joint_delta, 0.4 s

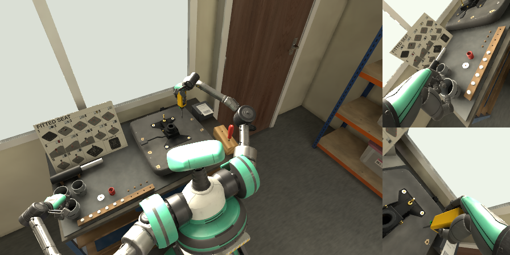R joints 135 41 -96 72 -92 73 -163, 700 -237 1026, 4 -11 -99, 98 21 2, 36, tips 13 20 124, 21 71 125, 4 71 125, -12 72 121, -28 86 110. L joints 85 120 -62 104 128 -67 -46, 390 520 907, 0 1 -100, -87 49 0, 10, tips 17 -29 106, 18 -65 107, 6 -43 74, -10 -40 66, -21 -39 59. Torso joints 113. Base. Camera -294 310 1914, 60 -38 -71, -52 -86 2

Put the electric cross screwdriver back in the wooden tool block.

R548665498688464563585485t501541484i500477492m500487496r501492498l500500500 L500501500501500500500501t500500500i500500500m500500499r500500499l499500500 B500500500
